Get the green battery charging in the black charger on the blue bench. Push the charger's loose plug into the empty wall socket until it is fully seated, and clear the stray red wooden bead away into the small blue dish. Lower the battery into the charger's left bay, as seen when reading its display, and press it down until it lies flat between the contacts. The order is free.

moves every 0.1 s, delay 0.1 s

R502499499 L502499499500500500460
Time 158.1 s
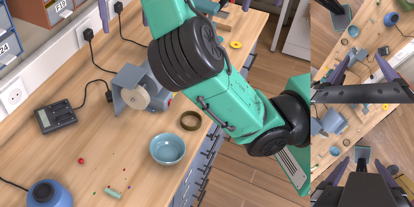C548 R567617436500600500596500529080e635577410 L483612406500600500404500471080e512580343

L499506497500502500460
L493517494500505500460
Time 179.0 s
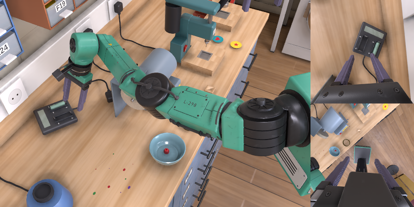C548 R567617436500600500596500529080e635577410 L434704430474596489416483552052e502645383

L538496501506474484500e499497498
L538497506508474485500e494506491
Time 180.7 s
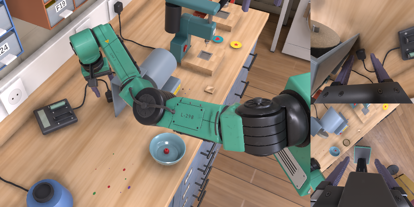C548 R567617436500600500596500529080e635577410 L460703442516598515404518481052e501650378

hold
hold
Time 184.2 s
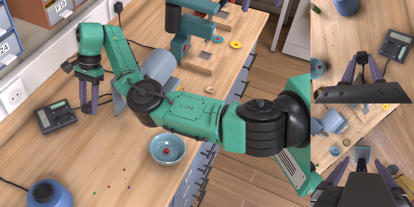C548 R567617435500600500596500529080e634577410 L448694413487591460418513556033e497644374

L487487482489524513500
L486487484491525513500
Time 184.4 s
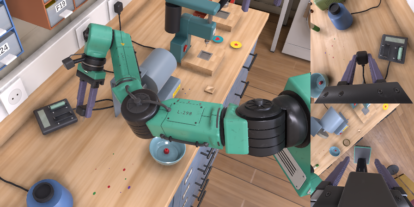C548 R567617436500600500596500529080e635577410 L444692409471585457429511569033e494644367

L484488486492525513500
L483488488494524515500
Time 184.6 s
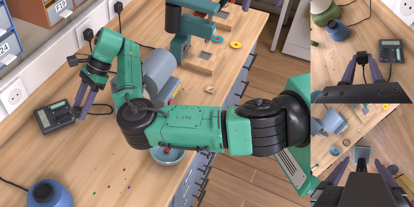C548 R567617436500600500596500529080e635577410 L441689406454578458442510581033e492644360

L482489491495524516500
L482489493497525516500
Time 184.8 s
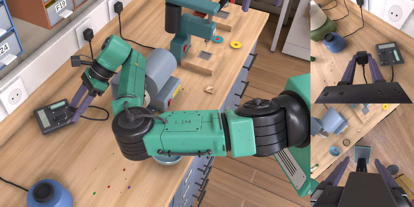C548 R567617435500600500596500529080e634577410 L437687403438570464457508590033e490641352

L481489496498525516500
L480489498500525516500
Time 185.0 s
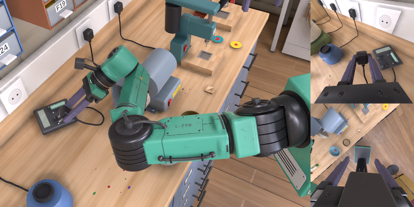C548 R567617436500600500596500529080e634577410 L433685402425561476474507596033e489638344

L477491501502525516500
L475492504504525516500
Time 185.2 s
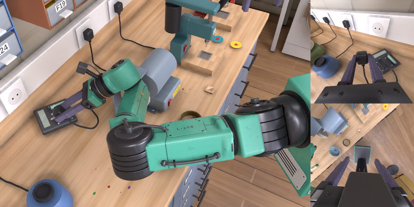C548 R567617436500600500596500529080e634577410 L428683401415551490492505600033e490633336

L471492508505525516500
L468494512506525515500
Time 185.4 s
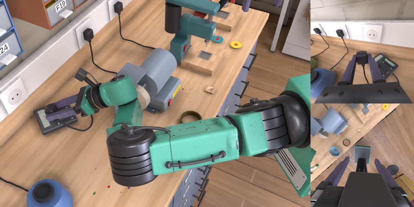C548 R567617435500600500596500529080e634577410 L423681402409541508510503599033e491628331

L468497515506522512500
L470499516506518510500
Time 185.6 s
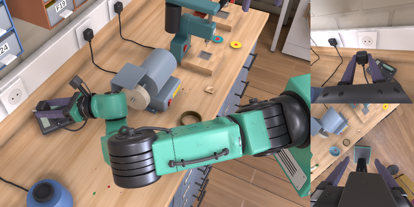C548 R567617435500600500596500529080e634577410 L416680405408529526528502596033e491626329

L477499512505513507500
L485499507503508504500
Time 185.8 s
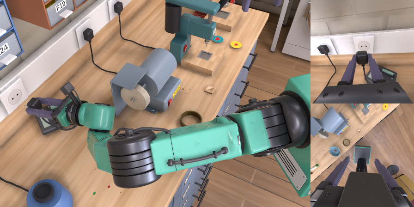C548 R567617435500600500596500529080e634577410 L409680409411521540541500591033e491628330

L493498503
hold
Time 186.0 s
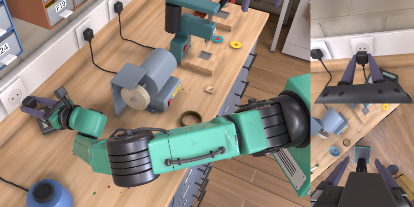C548 R567618436500600500596500529080e635577410 L406681411413518546547500588033e491630331

hold
L500497499
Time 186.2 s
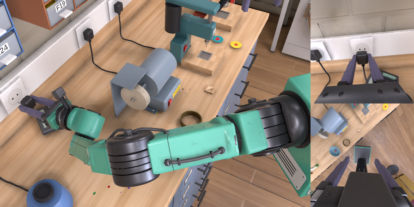C548 R567617436500600500596500529080e635577410 L405681411413518547548500588033e491631332

hold
hold
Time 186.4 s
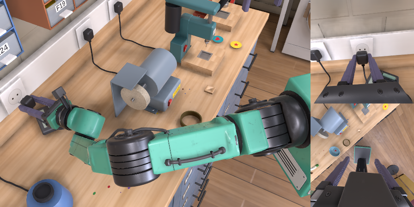C548 R567617436500600500596500529080e635577410 L405681411413518547547500588033e491631332

hold
hold
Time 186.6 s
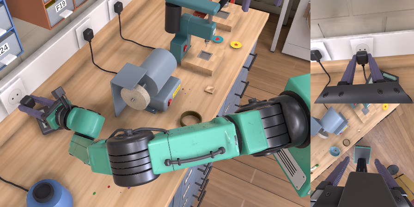C548 R567617436500600500596500529080e635577410 L405681411413518547547500588033e491631332

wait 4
L501498499
hold
hold
L497497503502500504500
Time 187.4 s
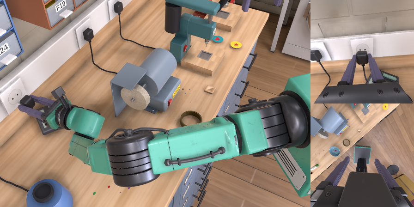C548 R567617436500600500596500529080e635577410 L405681411413518547547500588033e491631332

L493496506503500508500
L493497506502500506500
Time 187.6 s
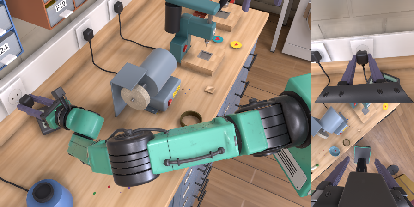C548 R567617435500600500596500529080e635577410 L403680412413513547547500588033e490632333

L494498504
L495498502
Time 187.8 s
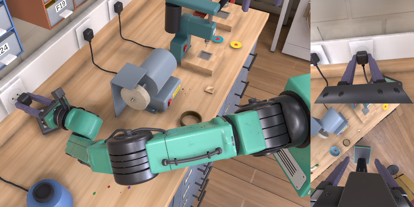C548 R567617436500600500596500529080e635577410 L402680414412510547547500588033e490635335

L497498501
L499497500
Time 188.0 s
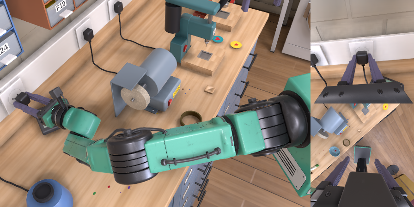C548 R567617436500600500596500529080e635577410 L400680414412510547547500588033e490636336

hold
hold
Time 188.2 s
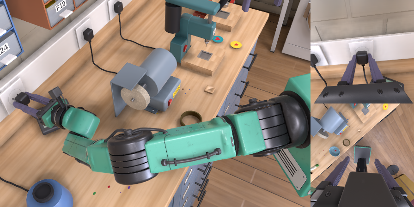C548 R567617435500600500596500529080e635577410 L400680414412511547547501588033e490636336

L497497501
L495496502
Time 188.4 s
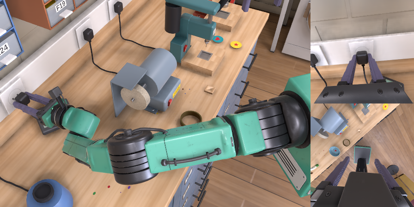C548 R567617435500600500596500529080e635577410 L400680414412511547547501588033e490636336

L495496502
L494496503
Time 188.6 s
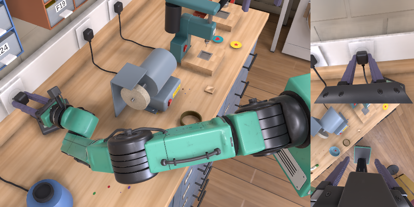C548 R567617435500600500596500529080e635577410 L399680415412511547548501588033e490637337

L492496504
L491496504502499501500
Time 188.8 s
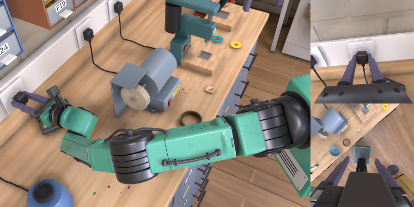C548 R568617435500600500596500529080e634577410 L398680415413511547548501588033e490638337

L492496503
L491496504
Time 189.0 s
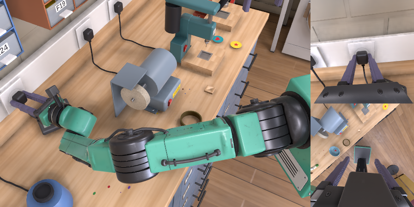C548 R568617435500600500596500529080e634578410 L398680415412511547547501588033e490639338

L490496505
L489496505
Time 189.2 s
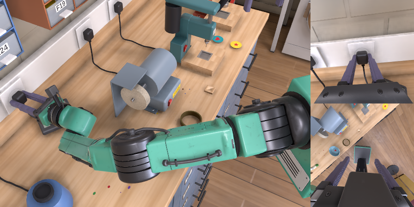C548 R568617435500600500596500529080e634578410 L398680416412511547547501588033e490639339

hold
hold
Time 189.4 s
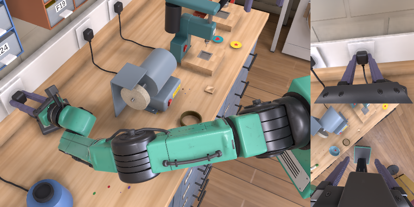C548 R568617435500600500596500529080e634578410 L397680416412511547547501588033e490640340

L493496503
L497496501
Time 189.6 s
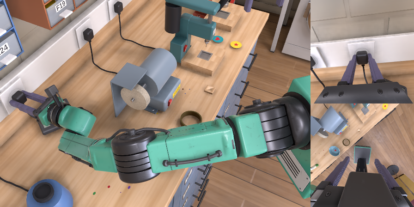C548 R568617435500600500596500529080e634578410 L397680416412511547547501588033e490640340

L500496500
L502496499
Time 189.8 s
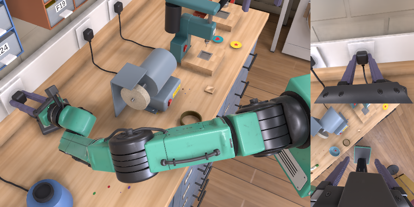C548 R567617436500600500596500529080e634578410 L397680416412510547547501588033e490639339

L502496499
hold
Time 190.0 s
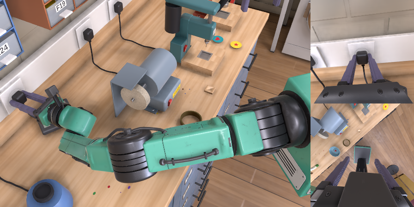C548 R567618436500600500596500529080e634578411 L397680416412510547547501588033e490638338

hold
hold
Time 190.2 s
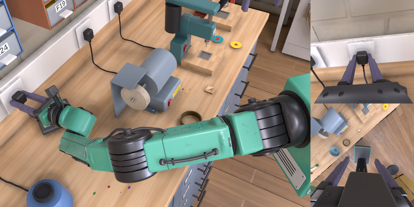C548 R567617436500600500596500529080e635577410 L397680416412510547547501588033e490638338

R502499499 L500497500
L498497501
L495498502
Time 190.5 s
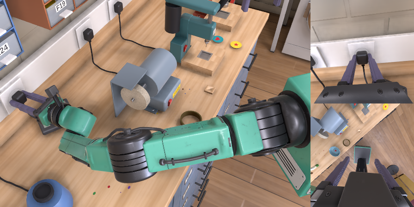C548 R567617436500600500596500529080e635577410 L397680416412510547547501588033e490638338

L493498503
L491498504
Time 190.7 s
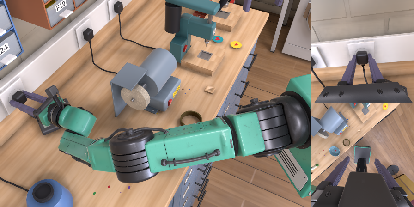C548 R568617435500600500596500529080e634577410 L397680416412510547547501588033e490639339

R498501501 L490498505
L488498505
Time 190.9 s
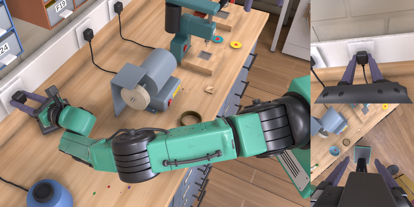C548 R568617435500600500596500529080e634578410 L397680416412510547547501588033e490640340

L487498506
hold
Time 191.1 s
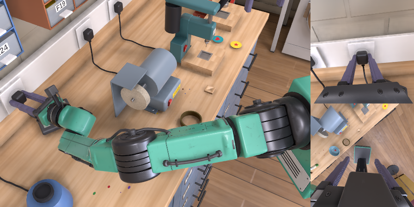C548 R569617435500600500596500529080e634578410 L397680416412511547547501588033e490640340

hold
hold
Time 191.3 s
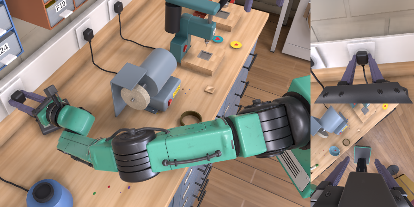C548 R568617435500600500596500529080e634578410 L396680416412510547547501588033e490641340

L491498504
L495497502
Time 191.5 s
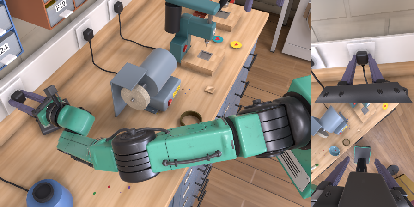C548 R568617435500600500596500529080e634578410 L396680416412510547547501588033e490641341

L499497500
R499500501 L502497499
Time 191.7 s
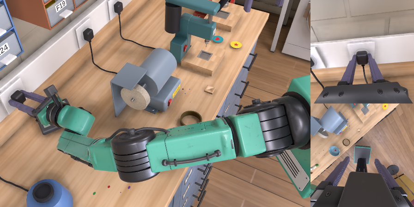C548 R568617435500600500596500529080e634578410 L396680416412510547547500588033e490640340

L504497498
L504497498
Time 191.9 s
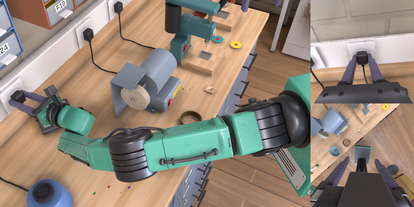C548 R567618436500600500596500529080e634578411 L396680416412510547547500588033e490639339

hold
L504497497
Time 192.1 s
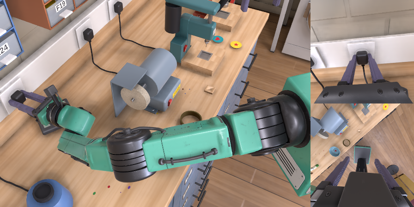C548 R567618436500600500596500529080e635577410 L396680416412510547547500588033e490639339

hold
L503497499
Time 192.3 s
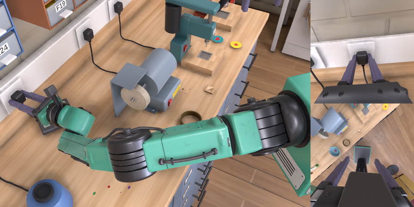C548 R567618436500600500596500529080e635577410 L396680416412510547547500588033e490639338

R503499498
hold
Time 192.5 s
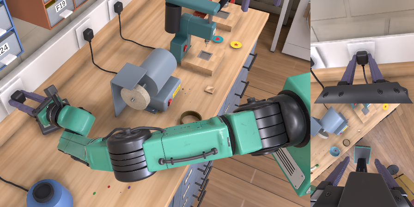C548 R567617436500600500596500529080e635577410 L396680416412510547547500588033e490639339

hold
L502498499
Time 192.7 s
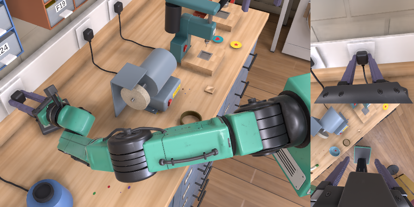C548 R567617435500600500596500529080e635577410 L396680416412510547547500588033e490639339

hold
L502498499500500500500
